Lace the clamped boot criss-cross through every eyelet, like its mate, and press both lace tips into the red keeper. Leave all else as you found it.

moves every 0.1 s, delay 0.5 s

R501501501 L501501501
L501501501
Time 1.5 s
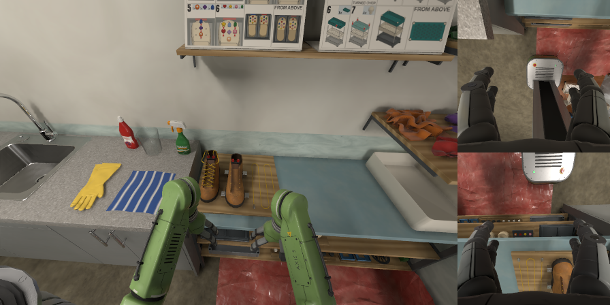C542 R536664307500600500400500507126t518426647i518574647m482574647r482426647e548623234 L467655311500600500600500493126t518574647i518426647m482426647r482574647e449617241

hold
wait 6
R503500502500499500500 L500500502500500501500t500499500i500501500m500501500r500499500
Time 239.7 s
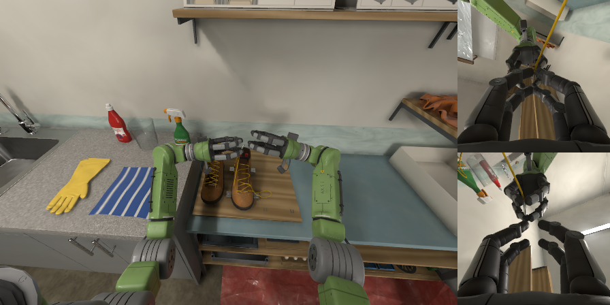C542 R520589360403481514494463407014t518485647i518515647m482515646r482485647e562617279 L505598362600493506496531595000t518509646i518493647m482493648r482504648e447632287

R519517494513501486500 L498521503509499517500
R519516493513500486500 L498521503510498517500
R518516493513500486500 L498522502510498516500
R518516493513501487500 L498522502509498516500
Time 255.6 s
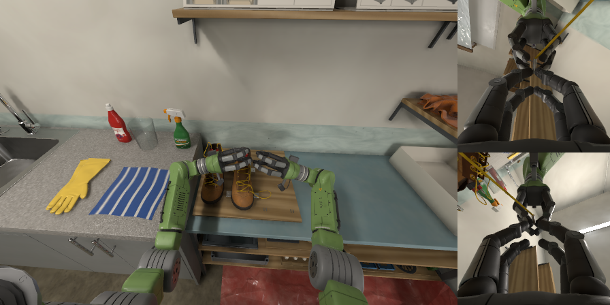C542 R523610359405474517495459409014t518485647i518515647m482515646r482485647e560624275 L513607361596474508504541591001t519508647i518491648m482494647r482506647e451639281

hold
hold
hold
hold
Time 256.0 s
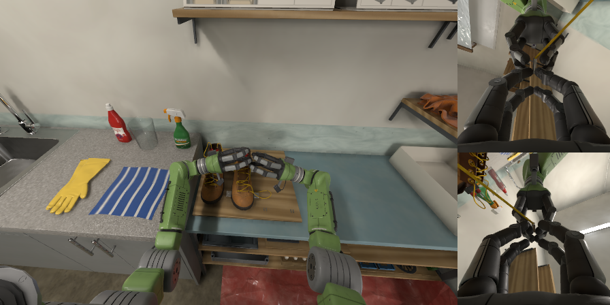C542 R520611359405474517495459409014t518485647i518515647m482515646r482485647e559623274 L513607361596474508504541591001t519508647i518491648m482494647r482506647e451639281

Rt500503500i500497500m500498500r500504500
Rt500505500i500494500m500495500r500506500
Rt500505500
Rt500505500i500494500m500495500r500506500
Rt500505500i500494500m500495500r500506500
Rt500500499i500499499m500495500r500506499
Rt500500499m500495500r500506499
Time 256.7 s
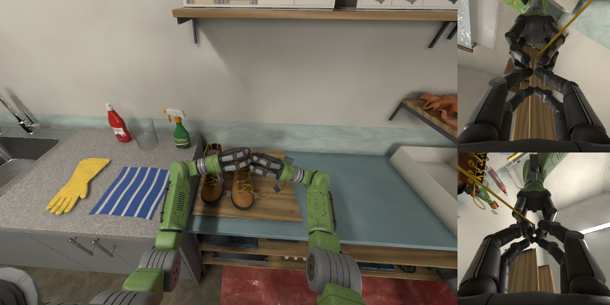C542 R520612359405474517495459409009t518488647i518513647m482514647r482487647e559623274 L513607361596474508504541591001t519508647i518491648m482494647r482506647e451639281

Rm500495500r500506500
Rm500494500
Rm500493499
Rt500504499i500494498m500492496r500508496
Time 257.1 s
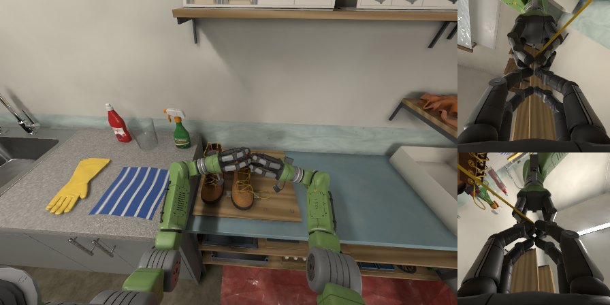C542 R520612359405474517495459409003t518491647i518510648m482508647r482494647e559623274 L513607361596474508504541591001t519508647i518491648m482494647r482506647e451639281

Rt500507497i500490496m500488493r500513493
Ri500490496
hold
Rm500488495
hold
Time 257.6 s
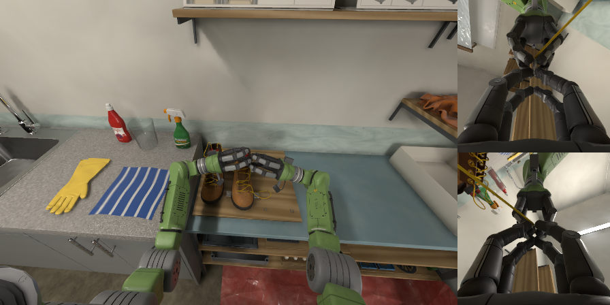C542 R520612359405474517495459409004t518490647i518510647m482507649r482494649e559623274 L513607361596474508504541591001t519508647i518491648m482494647r482506647e451639281

hold
Lt500497499i500504499m500503499r500497499
Lt499500500i500501500m500501500r500499500
Lt500501500i500499500m500499500r500501500
Lt500502500i500498500m500498500r500502500
Lt500502499i500498499m500498499r500502499
Lt500503500i500497500m500497500r500503500
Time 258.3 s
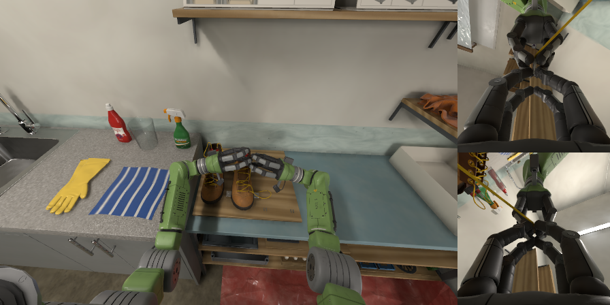C542 R520612359405474517495459409001t518492646i518509646m482507648r482496648e559623274 L513607361596474508504541591001t519508647i518491648m482494647r482506647e451639281

Lt500506500i500494500m500492500r500508500
Lt500504500i500496500m500493500r500507500
Lt500502499i500498499
Lr500502499
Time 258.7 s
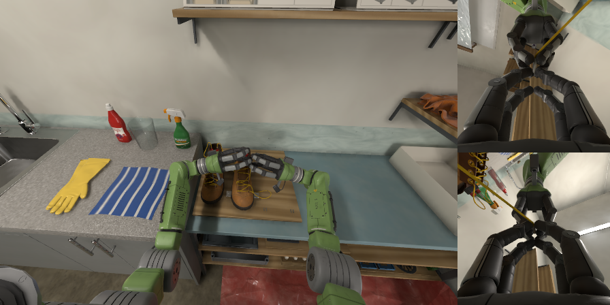C542 R520612359405474517495459409001t518492646i518509646m482507648r482496648e559623274 L513607361596474508504541591005t519510648i518489648m482492647r482508647e451639281

hold
hold
hold
hold
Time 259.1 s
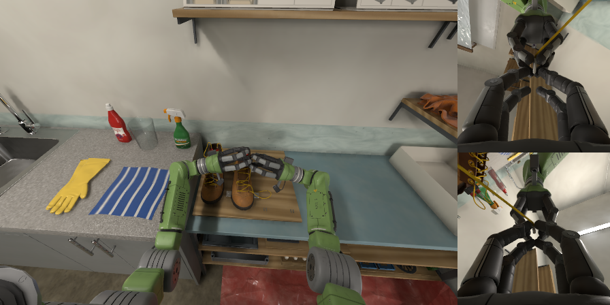C542 R520612359405474517495459409001t518492646i518509646m482507648r482496648e559623274 L513607361596474508504541591015t519515647i518485648m482486647r482514647e451639281

R508490501500502499500t500509496i500485493m500483491r500517491 L492502498
R515479503499505497500t500514493i500479489m500476487r500524486 L483505497501500500500m500501500
R520468505499507495500i500478489m500475487 L477507496505500504500
R524463506499508495500 L476508495509500508500
R527459507499509494500t500514493 L478507496511499510500
R528459507498510494500m500476487 L482507497512499512500
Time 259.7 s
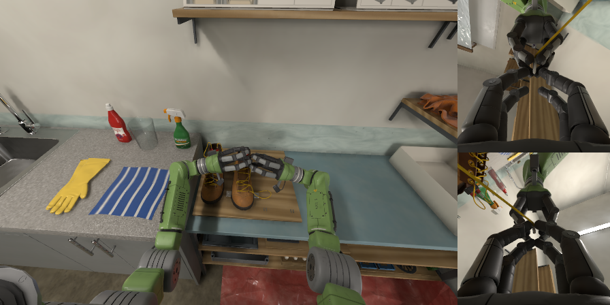C542 R521610359405474518494459409001t518492646i518509646m482507647r482496648e559623274 L512607361596474508504541591014t519515647i518485647m482484647r482515646e450639281

R527458507498510494500 L483506497513499513500
R527459506499510494500e508480503 L483506497514499512500e493497505
R527459506499510494500e509478504 L483506497514499512500e491497505
R527459507498510495500e509478506 L483506497513499512500e491497504
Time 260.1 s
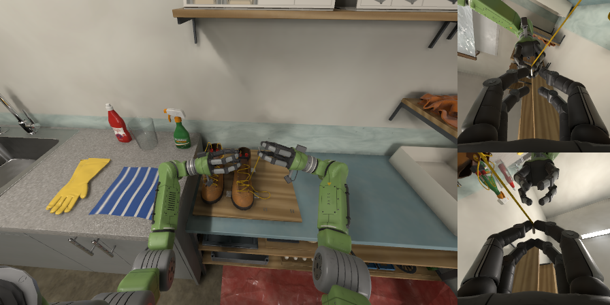C542 R530595363406483529480459411000t518492646i518508646m482506647r482496647e563619273 L501610360598482506500531595014t519515646i518485647m482485647r482515646e446639281

R526458507499510495500 L483506496513499513500e491497503
R526459507499510494500 L484507496513499513500e492497502
R527459507499510494500 L484506496514499512500e492497501
R527459507498510494500 L484506496514499512500e493498500
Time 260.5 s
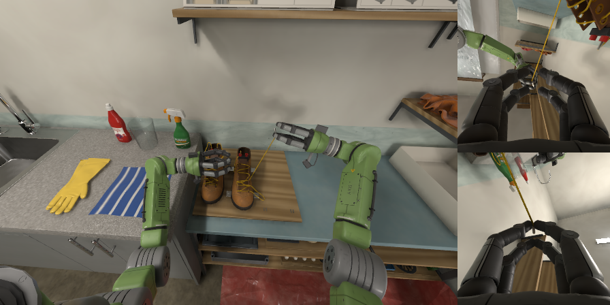C542 R542578366410492543464459416000t518492646i518508646m482506647r482496647e568610275 L494613359600499506494511599014t519515646i518485647m482485647r482515646e443638283

R527459507498510494500 L483507496513499512500e493499499
R526460506499510494500e505484506 L484506496513499512500e493498498
R524463506499510495500e509472509 L484506496513499513500e496499499
R522466506499508495500e502482504 L484507496513499513500e494500497
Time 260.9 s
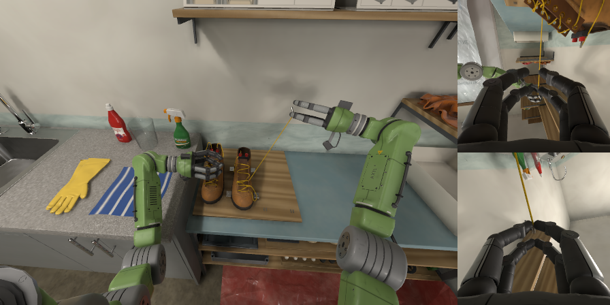C542 R553561370417501555449461423000t518492646i518508646m482506647r482496647e573600278 L486617358598515510492489599014t519515646i518485647m482485647r482515646e440637283

R518472504499506496500e505473506 L484507496513499512500e496501498
R515479503499504497500 L483507496513499512500
R512484503500503498500 L484506496513499512500
R510487502500503499500 L486506497512499511500
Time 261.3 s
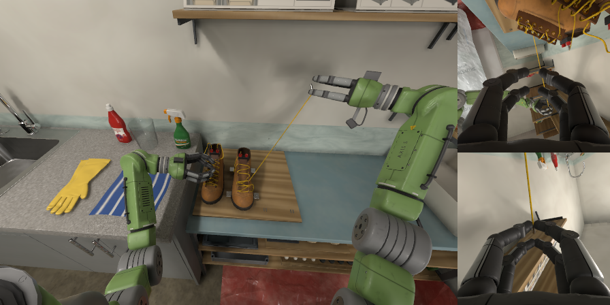C542 R563545374426509566436464432000t518492646i518508646m482506647r482496647e579588282 L478621357594530516494469595014t519515646i518485647m482485647r482515646e438637281

R509489501 L492504498507499507500
R508490501500502500500
R507491501500502499500
R507492500
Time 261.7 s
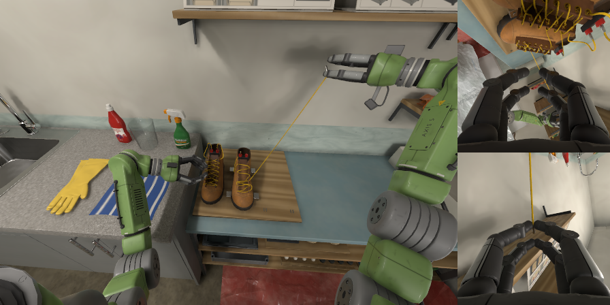C542 R570534376430514571430467437000t518492646i518508646m482506647r482496647e583578284 L470624356587542525499450587014t519515646i518485647m482485647r482515646e436639279

R505495499
hold
hold
hold
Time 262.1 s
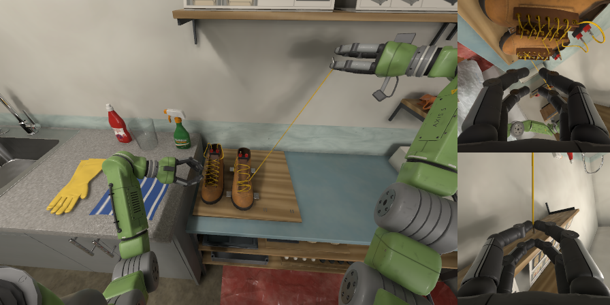C542 R573530377432515572428467439000t518492646i518508646m482506647r482496647e584574285 L468625356585545528502445583014t519515646i518485647m482485647r482515646e436639278

hold
L501500499501500500500
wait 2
R499512499501499497500t500514494i500480490m500477488r500523487
R494525500501498493500t500512494i500482491m500479489r500521488
R489539502502496489500t500511495i500483492m500480490r500520489
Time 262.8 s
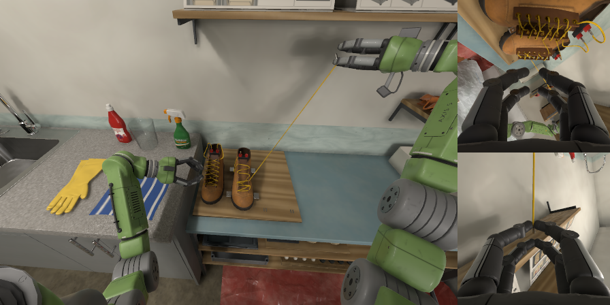C542 R573529377433515573427468439000t518492646i518508646m482506647r482496647e585573286 L468625356585545528502445583014t519515646i518485647m482485647r482515646e436639278

R485547503502495486500i500484492m500481490r500519490 L501500499
R483552503502494485500t500510496i500485493m500482491r500518491
R483552502502494484500
R483553502502494484500i500486494m500483492r500517491
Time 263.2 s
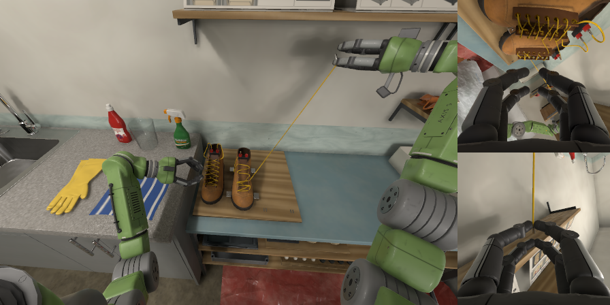C542 R573532377433516572427470439000t518492646i518508646m482506647r482496647e584576286 L468625356585545528502444583014t519515646i518485647m482485647r482515646e436639278

R483552502502495485500t500510496
R483553503502495485500
R483552503502494484500
R483552502502494484500
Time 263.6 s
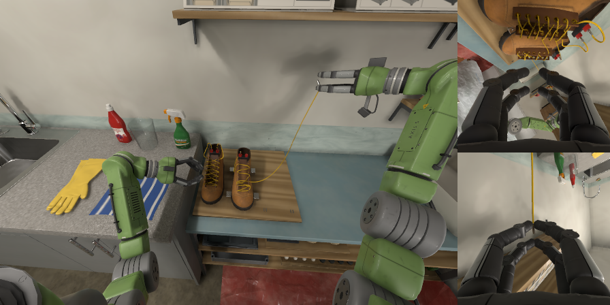C542 R566552379432528568427487433000t518492646i518508646m482506647r482496648e578587286 L468625356585545528502444583014t519515646i518485647m482485647r482515646e436639278

R483552502502494485500
R483552503502495485500
R483552503502495484500
R482552501502495484500
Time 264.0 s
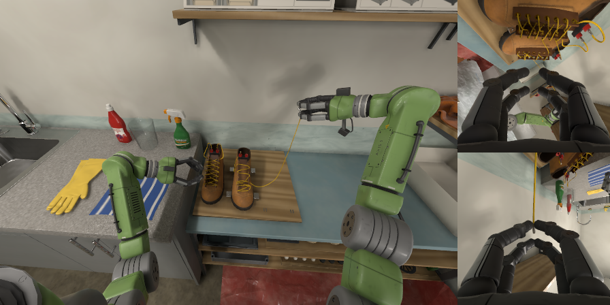C542 R558575381435541564432506427000t518492647i518508647m482506647r482496648e572598285 L468625356585545528502444583014t519515646i518485647m482485647r482515646e436639278

R480551499503494484500
R477546495503494483500
R475541491503494482500
R474535487503494482500
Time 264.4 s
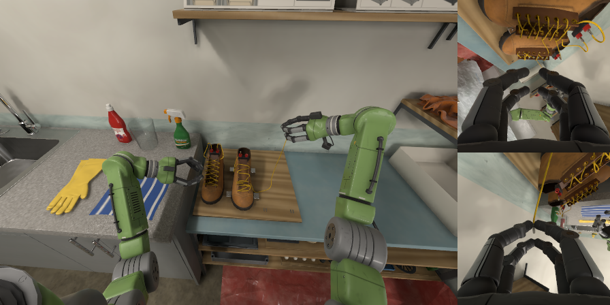C542 R550598382441554561441523422000t518492647i518508647m482506647r482496648e565608283 L468625356585545528502444583014t519515646i518485647m482485647r482515646e436639278

R472532483502494482500
R471527481502494482500
R470526480503494482500
R470522483503494484500
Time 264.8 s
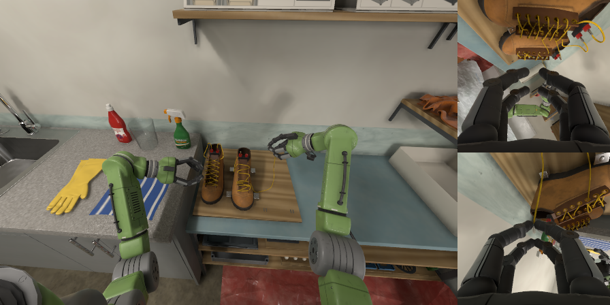C542 R541619381451565558456539419000t518492647i518508647m482506647r482496648e557618279 L468625356585545528502444583014t519515646i518485647m482485647r482515646e436639278

R470518486502495487500
R471512491501497491500
R474509495500498494500
R481510498500498496500
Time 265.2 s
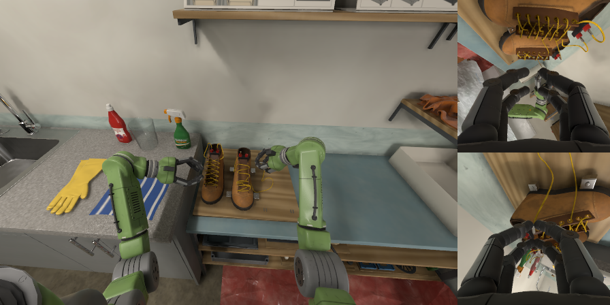C542 R529633375465574557476552418000t518492647i518508647m482506647r482496648e548625271 L468625356585545528502444583014t519515646i518485647m482485647r482515646e437639278

R488513499
R495515499
R500515499
R502510499501500500500
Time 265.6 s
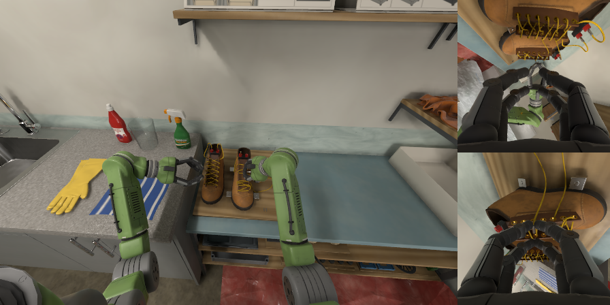C542 R516640370475578557491557418000t518492647i518508647m482506647r482496648e542628268 L468625356585545528502444583014t519515646i518485647m482485647r482515646e437639278

hold
hold
hold
hold
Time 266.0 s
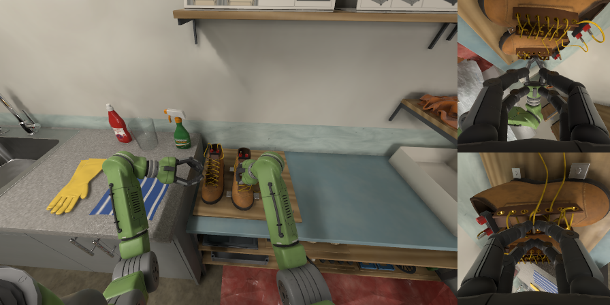C542 R512645370476579556493557418000t518492647i518508647m482506647r482496648e541630266 L468625356585545528502444583014t519515646i518485647m482485647r482515646e437639278

hold
hold
hold
hold
R500503500
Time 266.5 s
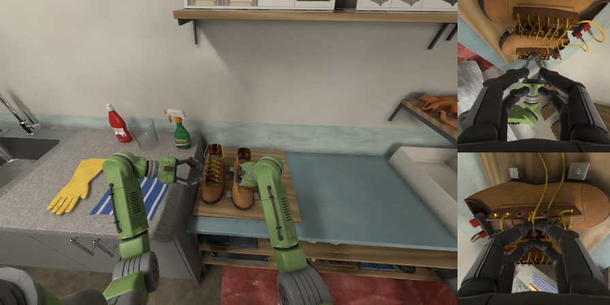C542 R512646370476578557493558418000t518492647i518508647m482506647r482496647e541631266 L468625357585545528502444583014t519515646i518485647m482485647r482515646e437639278

R498504500499499501500
R496504500499498502500
R496502500500498503500t500508496i500488494m500485493r500515493
R495501500500498503500
R494502500500497503500t500509496i500486494m500484492r500516492
R492502501500497503500m500483492r500517492
R494503501500497503500
L501500499
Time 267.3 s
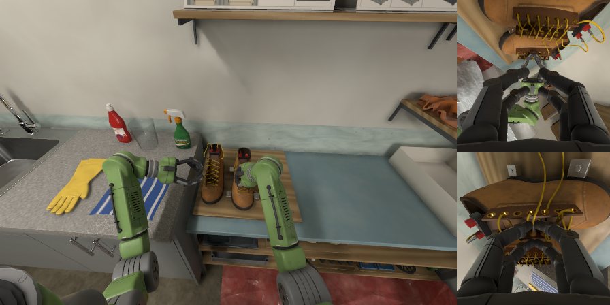C542 R510648370474579556494557418000t518492647i518508647m482506647r482496647e541631266 L468625356585545528502444583014t519515646i518485647m482485647r482515646e437639278

hold
R500501499
R500501499
hold
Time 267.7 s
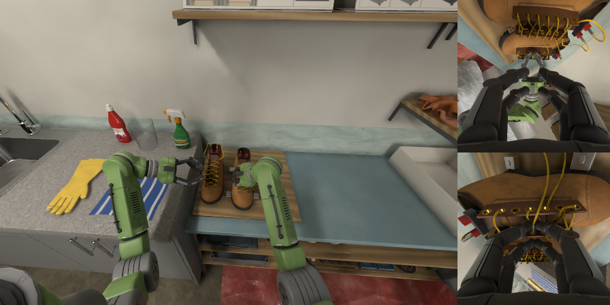C542 R507648371469578555495556418000t519492647i518508646m482506647r482496648e541631267 L468625356585545528502444583014t519515646i518485647m482485647r482515646e436639278

hold
hold
hold
hold
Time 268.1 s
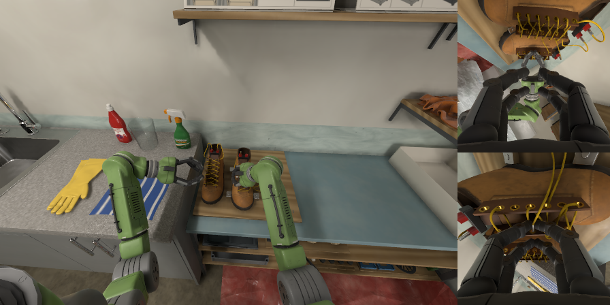C542 R507648371468577555495556418000t519491647i518508646m482506647r482496648e541631267 L468625356585545528502444583014t519515646i518485647m482485647r482515646e436639278

hold
R500501499
hold
hold
R500501500
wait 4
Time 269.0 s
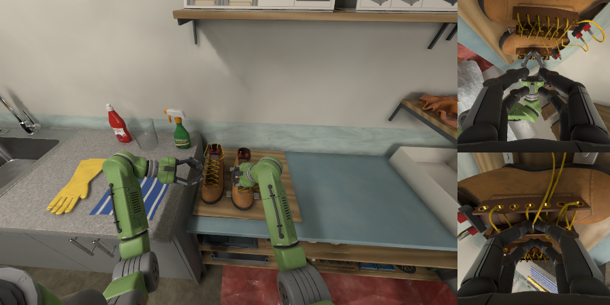C542 R507648371468577555495556418000t519491647i518508646m482506647r482496648e541631267 L468625356585545528502444583014t519515646i518485647m482485647r482515646e437639278

hold
hold
Rt500509496i500487494m500484492r500516492
Rt500505497i500493496m500491495r500508494
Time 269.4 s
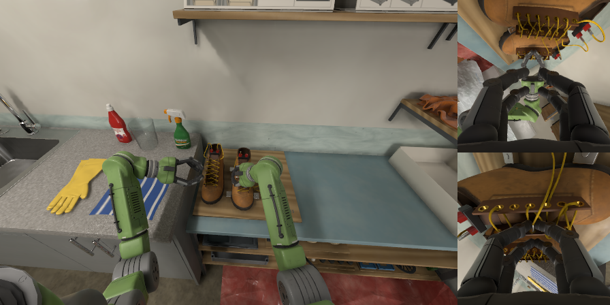C542 R507648371468577555495556418000t519491647i518508646m482506647r482496648e541631267 L468625356585545528502444583014t519515646i518485647m482485647r482515646e437639278

Rt500498499i500502499m500502498r500496498
Rt500494500i500507500m500508499r500490499
Rt500494500i500508501m500508500r500491500
Rt500495501i500508502
Ri500508502
Rt500498500i500508502
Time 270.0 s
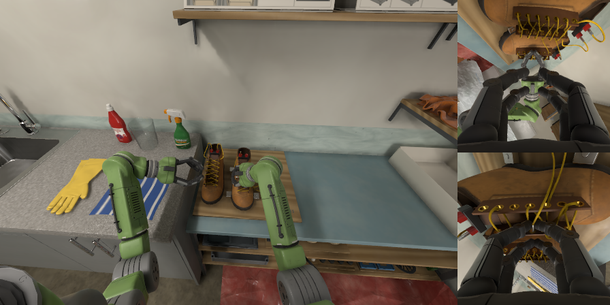C542 R507648371468577555495556417002t519490646i518508646m482507647r482494647e541631267 L468625356585545528502444583014t519515646i518485647m482485647r482515646e436639278

Ri500509502m500501500
hold
Ri500508503
Ri500502501m500497499r500503499
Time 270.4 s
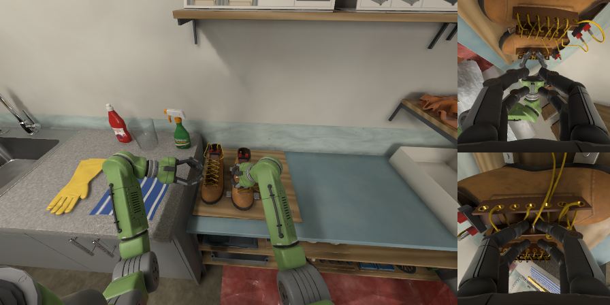C542 R507648371468577555495556418011t519484647i518512645m482514647r482485647e541631267 L468625356585545528502444583014t519515646i518485647m482485647r482515646e436639278

Rt500504498i500495498m500492497r500508497
R500499497499501499500t500508497i500490496m500487495r500513495
R499492493499504494500
R498486490500506490500t500504499m500495498r500505498
R496486490500508487500t500499501i500502501m500502501r500498501
R493491492499509486500t500495503i500509504m500508503r500491503
R490496497499509485500m500508503
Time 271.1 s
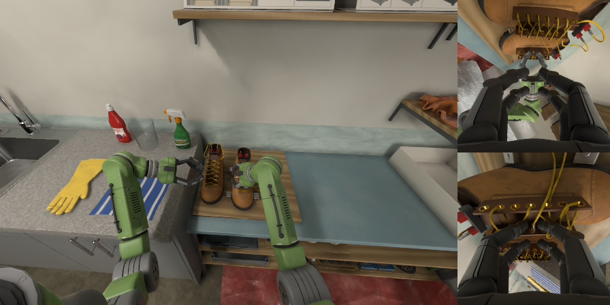C542 R507648371468577554495556417009t519486645i518511645m482510645r482490645e541631267 L468625356585545528502444583014t519515646i518485647m482485647r482515646e436639278

R489500500499509485500
R487502500500509485500
R488503501500508486500t500499500
R491507503500507488500
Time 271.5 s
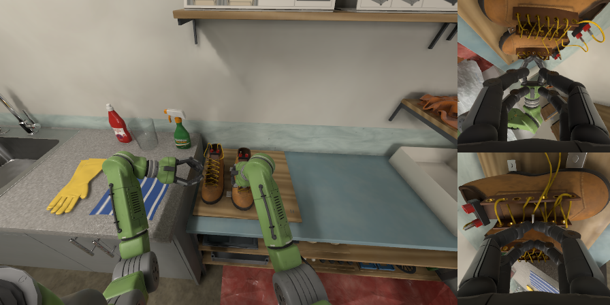C542 R506644368485582556496556417001t519490644i518507643m482508644r482493644e536628268 L468625356585545528502444583014t519515646i518485647m482485647r482515646e437639278

R496510506500505492500
R500512507500502496500
R503512507
R506509505
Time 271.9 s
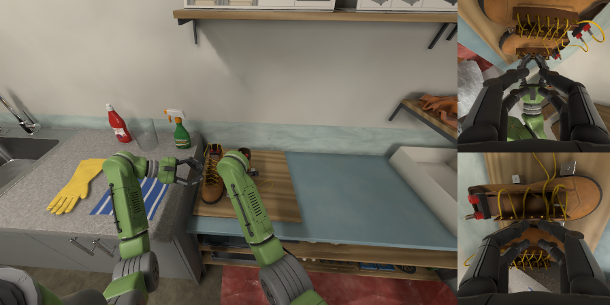C542 R501644368511583555497556417013t519486647i518514647m482514647r482485646e527624271 L468625356585545528502444583014t519515646i518485647m482485647r482515646e437639278

R506506502
R503503500
hold
hold
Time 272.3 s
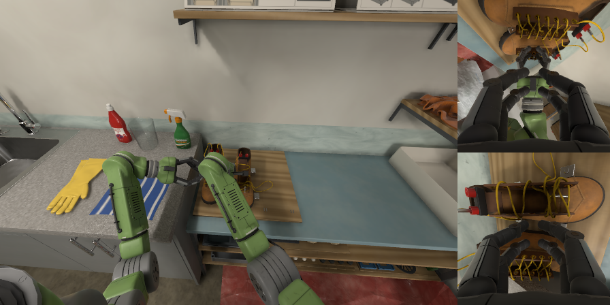C542 R500648371523581554498555417013t519485647i518515647m482515647r482485647e524623274 L468625356585545528502444583014t519515646i518485647m482485647r482515646e437639278

hold
Ri500501500
hold
hold
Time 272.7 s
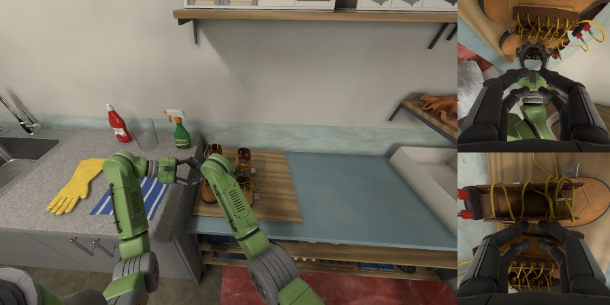C542 R501650372522581554498556417013t519485647i518515647m482515647r482485647e525624275 L468625356585545528502444583014t519515646i518485647m482485647r482515646e437639278

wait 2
R500492494 Lt500496500i500504500m500503500r500497500
R500484488 L503500499500500501500t500498499i500504498m500505498r500497499
R504478484500499503500 L511503499500498503500t500493498i500511496m500512496r500490497
R511478483500497506500 L522506499500496506500t500499500i500501500m500501500r500498500
R522480486500494510500 L532509500500494510500t500496499i500505499m500505498r500495499
R532484489500491513500 L539510501500492512500t500502501i500496502m500495502r500502502
R537486490500489515500 L541511501501492512500
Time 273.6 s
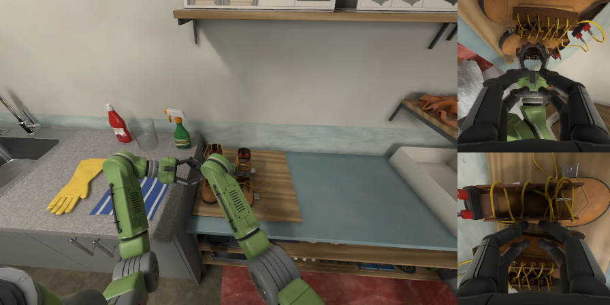C542 R501648371522581554498556417014t519485647i518515647m482515647r482485647e525623273 L468625356585545528502444583011t519513646i518486647m482487647r482514646e437639278

R537487490500489516500 L541511501501492512500
R536487490500490516500 L540511501500492511500
R536487491500490515500 L540511501500493510500r500501500
R536488491500489515500 L540512501501493509500
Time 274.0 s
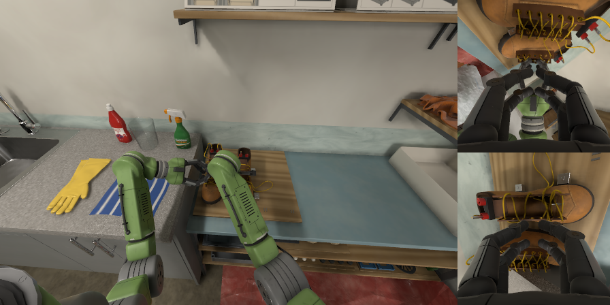C542 R508639364507583556498556417014t519485647i518515647m482515647r482485647e533625268 L480629357576556535502445583001t519510645i518492645m482493645r482509645e444641275

R536489492499489516500 L541512501501494509500
R535490492500490516500 L539512502500494508500
R535491493500490516500 L536513503500495507500
R535492493500489516500 L527514505501497505500
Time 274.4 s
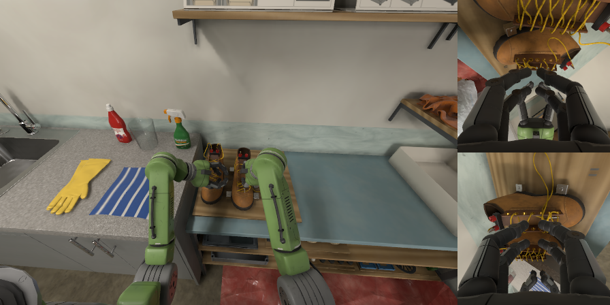C542 R520633361482581555498556417014t519485647i518515647m482515647r482485647e544626263 L494633358563566542502445583007t519512646i518489646m482489647r482511647e453642274

R534492494500489516500 L517514506
R534492494500489515500 L511513507500499501500
R534492494500490515500 L508511506
R531493494500491514500 L505507503
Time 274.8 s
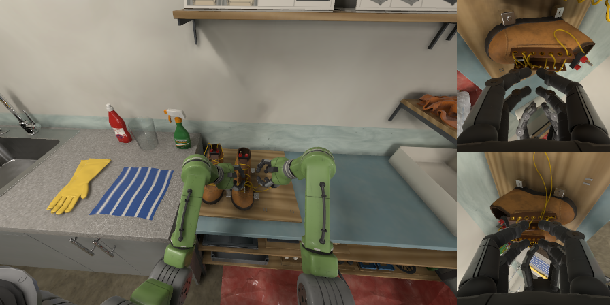C542 R534628357456574551498556417014t519485647i518515647m482515647r482485647e553624262 L511638359550573547502445583007t519512646i518488646m482488647r482511646e461641274

R527495495500492512500
R516496497500495508500 L501500499
R506499498500498503500
hold
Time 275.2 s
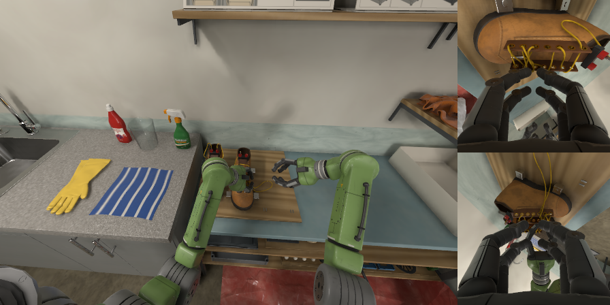C542 R548624354433561542498556417014t519485647i518515647m482515647r482485647e563620266 L517644362546574548502445583007t519512646i518488646m482488647r482511646e464641274

hold
hold
R501500499
hold
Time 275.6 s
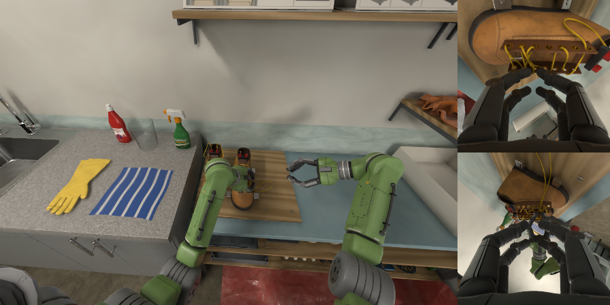C542 R556622353421550535498556417014t519485647i518515647m482515647r482485647e569616269 L518645363546574548502445583007t519512646i518488646m482488647r482511646e463641274

hold
hold
hold
L502502500
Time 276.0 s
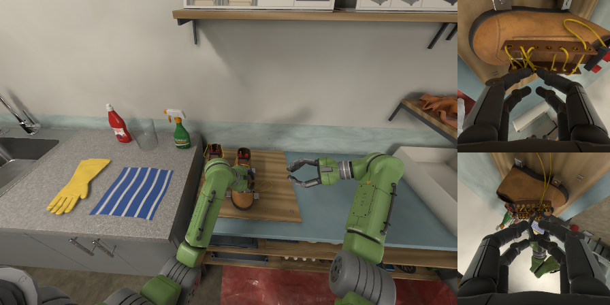C542 R556622353421550535498555417014t519485647i518515647m482515647r482485647e569616269 L518645363546574548502445583007t519512646i518488646m482488647r482511646e464641274

L503504502
L504505502501500500500
L504504502
L503504501
L503504501
hold
